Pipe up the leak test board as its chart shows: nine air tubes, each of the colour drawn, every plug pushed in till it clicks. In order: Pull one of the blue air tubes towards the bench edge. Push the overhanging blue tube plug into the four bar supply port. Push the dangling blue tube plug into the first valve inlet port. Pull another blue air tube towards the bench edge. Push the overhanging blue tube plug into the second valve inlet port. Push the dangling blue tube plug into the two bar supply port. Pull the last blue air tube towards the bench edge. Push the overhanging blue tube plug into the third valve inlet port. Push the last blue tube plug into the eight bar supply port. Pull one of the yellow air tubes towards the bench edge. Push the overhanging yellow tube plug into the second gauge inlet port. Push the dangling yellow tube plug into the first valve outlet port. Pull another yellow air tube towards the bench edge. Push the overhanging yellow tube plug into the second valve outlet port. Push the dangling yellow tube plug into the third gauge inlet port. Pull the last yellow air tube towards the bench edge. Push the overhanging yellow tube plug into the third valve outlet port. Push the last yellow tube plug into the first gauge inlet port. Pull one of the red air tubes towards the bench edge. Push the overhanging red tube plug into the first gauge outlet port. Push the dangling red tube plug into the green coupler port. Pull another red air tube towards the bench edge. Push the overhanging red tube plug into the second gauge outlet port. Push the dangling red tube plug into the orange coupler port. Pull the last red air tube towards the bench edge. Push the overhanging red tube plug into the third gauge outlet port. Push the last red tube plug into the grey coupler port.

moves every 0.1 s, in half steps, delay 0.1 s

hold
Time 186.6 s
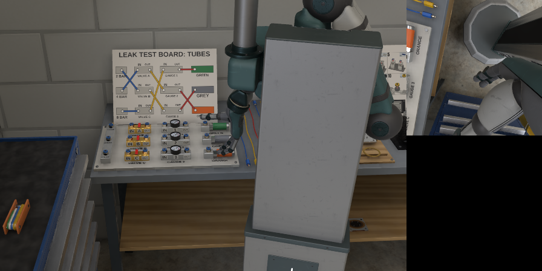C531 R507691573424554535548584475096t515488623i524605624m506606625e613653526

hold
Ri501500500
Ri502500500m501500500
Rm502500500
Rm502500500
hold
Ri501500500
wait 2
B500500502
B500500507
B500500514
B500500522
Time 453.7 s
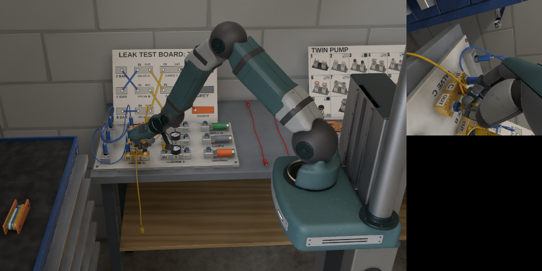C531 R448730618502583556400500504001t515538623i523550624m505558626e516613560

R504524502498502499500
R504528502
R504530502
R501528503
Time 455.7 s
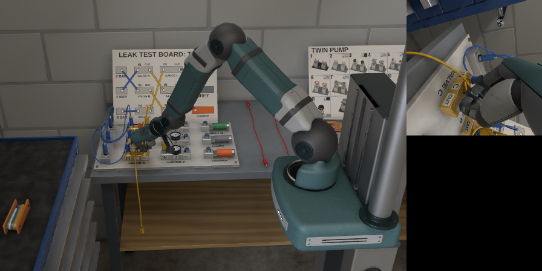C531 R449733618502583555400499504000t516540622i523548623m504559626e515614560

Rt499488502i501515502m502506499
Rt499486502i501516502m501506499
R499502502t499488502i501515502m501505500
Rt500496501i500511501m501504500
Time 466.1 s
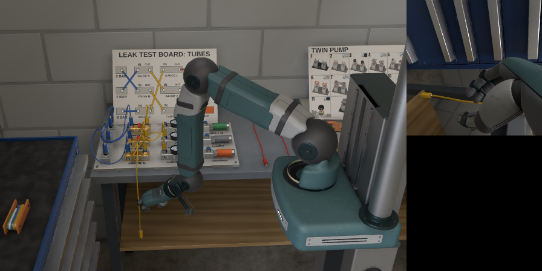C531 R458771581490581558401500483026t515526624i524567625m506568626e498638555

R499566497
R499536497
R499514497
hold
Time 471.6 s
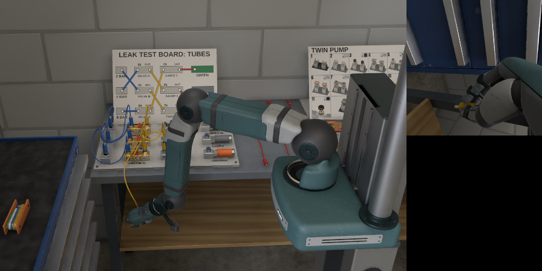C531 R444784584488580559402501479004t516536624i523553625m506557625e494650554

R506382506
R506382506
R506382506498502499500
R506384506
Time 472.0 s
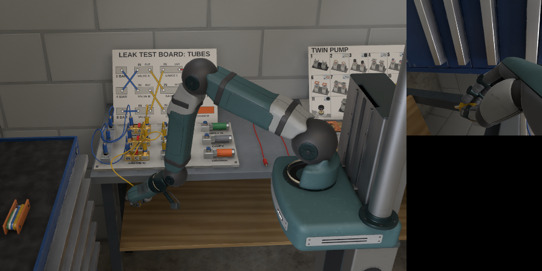C531 R446760584488580558402501479004t516536624i523553625m506557626e501627552

R508384507498502499500
R508382507498502499500
R507384508498504499500
R507384516498504499500
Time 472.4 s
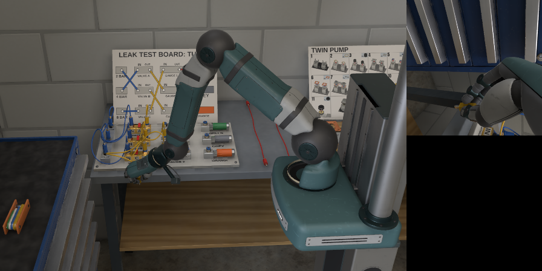C531 R447736585490581558402501481004t516536624i523553625m506557626e512608547

R509390533499508497500
R513398551498510499500
R514416574498516499500
R516434591498518499500
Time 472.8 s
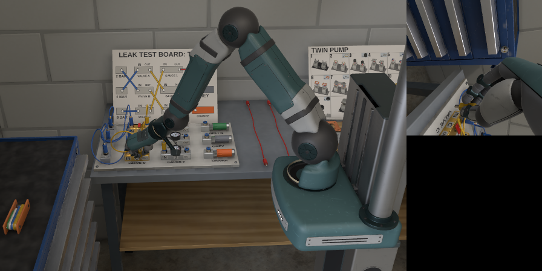C531 R449714592493582557401501487004t516536624i523553625m506557626e525596544

R517456605498520499500
R518472613498520499500
R519486618498520499500
R519492618498520499500
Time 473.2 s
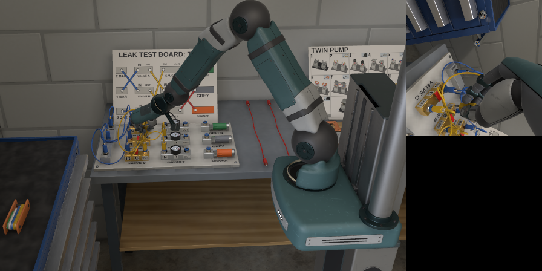C531 R452706613502583556400502501004t516536624i523553625m506557626e528597550

R521496619500520500500
R521496619500518500500
R519496618500518500500t499512496i499497499m500491496
R519496615500516500500
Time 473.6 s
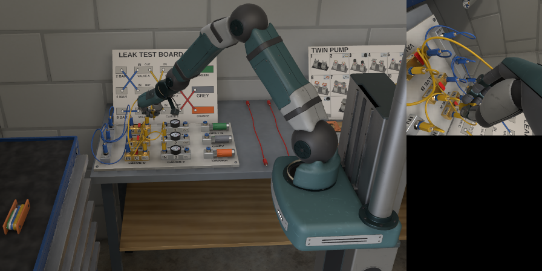C531 R457705637510583555401503514004t516536624i523553625m506557626e528603561

R519498611500516500500
R517502601500514500500t501514496i499495498m499493497
R514512583500510500500
R511524563502508501500
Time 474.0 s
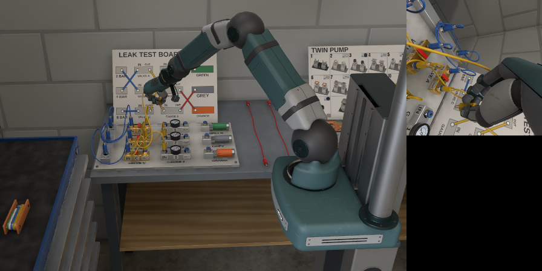C531 R460705656515584552403503523004t515536624i523553625m507557626e527610568

R508540543502506501500
R505550528
R504558514
R502560505
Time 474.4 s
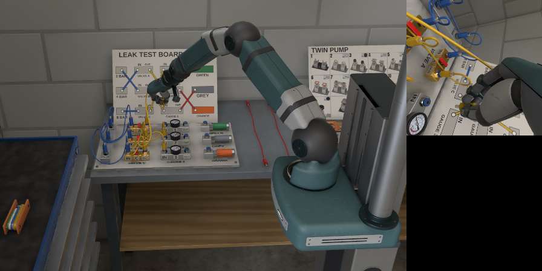C531 R461712666517584552404503528003t515537624i523552625m506558626e526618575

R500558500
R500548500
R501528498
R501512498
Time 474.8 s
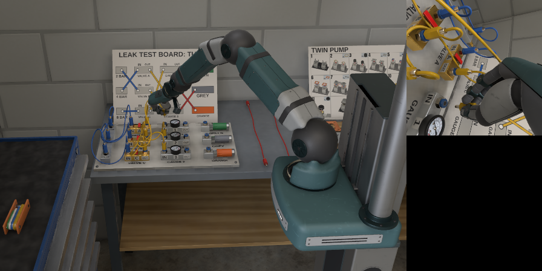C531 R462724667518584552404503528003t515537624i523552624m506558626e524625578

hold
hold
R498502499496504503500
R499504497493508505500
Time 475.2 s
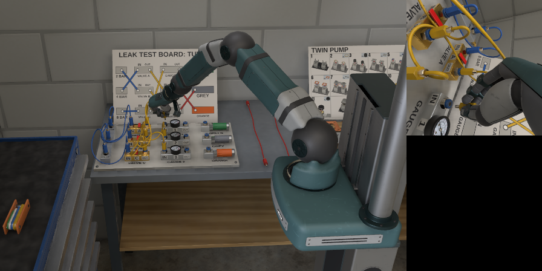C531 R462725667517583552404503528003t516537624i523552624m506558626e524626578

R499506497490512506500
R499508497490510506500
R501510498494506503500
R500510500
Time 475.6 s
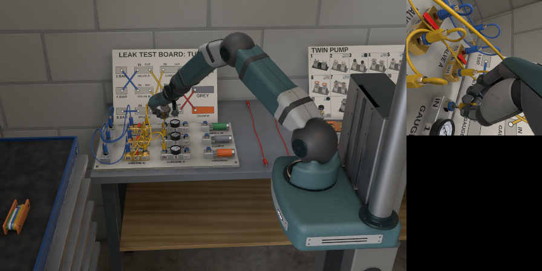C531 R461727666517587546406501534003t516537624i523552624m506558626e523627579

R499506502
R498504504
R499502506500502500500
R498502508
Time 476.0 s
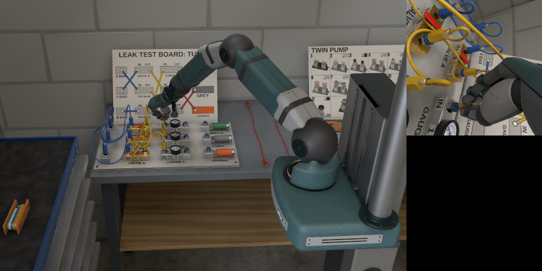C531 R461728666517588545406501535003t516537624i523552624m506558626e523628579

hold
R499506502500500500500
R501508498
R503510495
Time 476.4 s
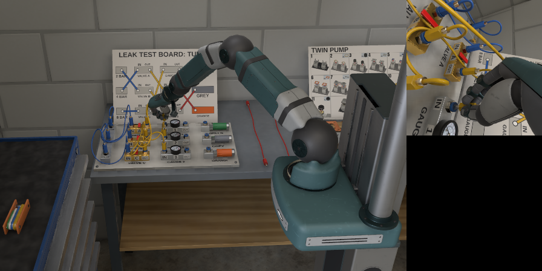C531 R461728667518588544406501535003t515537624i523551624m506559626e523629580

hold
hold
hold
Rt502516494i499495498m500489495
R501508498t503525490i498491497m499485493
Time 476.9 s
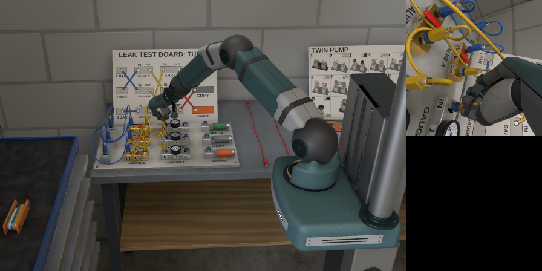C531 R461729667517588545406501535002t515537624i523551624m506559626e523629579

Rt503527488i497490496m499484492
R504512497
R503512499t503526488
R504514500i498489495
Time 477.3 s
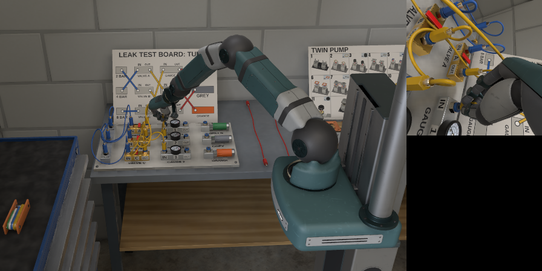C531 R461730666517588545406500535000t516539624i522551625m505559626e523629579

R505518503
R505524503
R506528501
R506530501
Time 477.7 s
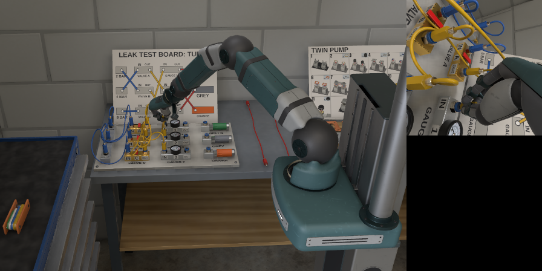C531 R462730666517588545406500535000t516540624i524551625m505559626e523629580

R506532501
R504524500
hold
R503520499
